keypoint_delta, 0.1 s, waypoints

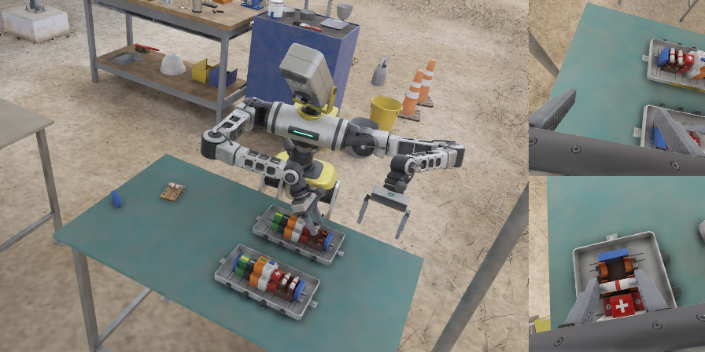R 299 993 1140, 51 82 -26, -45 0 -89, 50. L 460 881 1032, -29 77 -57, -89 0 45, 110. Base. Camera 1067, 7 58 81, 99 -12 0

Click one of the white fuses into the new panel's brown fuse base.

R501501499495499492503500510 L500500500500500500500500500 B500500500
